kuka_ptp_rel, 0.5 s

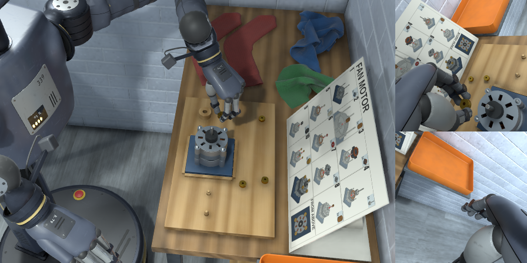R joints 99 76 -65 136 -96 93 -121, 404 -271 277, 0 0 -100, 100 0 0, 96, tips 15 -12 123, 21 106 124, 4 106 125, -13 107 122, -28 104 102. L joints 87 65 -76 126 72 -71 40, 483 203 186, 0 0 -100, -92 39 0, 10, tips 15 -35 124, 24 -60 126, 6 -59 125, -10 -42 56, -22 -42 51. Torso joints 630. Camera 721 -523 1049, -24 58 -78, 92 38 0

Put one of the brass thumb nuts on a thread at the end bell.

R: PTP_REL {A1 0.15, A2 -0.06, A3 0.10, A4 -0.02, A5 0.16, A6 0.16, A7 0.03}
L: PTP_REL {A1 -3.00, A2 3.43, A3 -5.10, A4 -0.75, A5 -4.10, A6 7.29, A7 -2.15}
L: GRIP(0.0)
SET_torso({t1 -0.8})
